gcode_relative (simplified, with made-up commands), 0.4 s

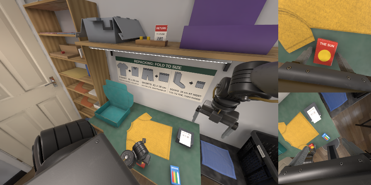R 527 31 420, 0 0 -100, 0 -100 0, 110. L 321 246 21, 14 4 -99, 30 -95 0, 80. Base. Head 46 34. Camera 112 64 796, 58 59 -56, 72 -70 0

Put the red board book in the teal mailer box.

T2 G91 G1 X0.1 Y0.9 Z-1.2 A-0.2 B0.1 C0.0 S79.6
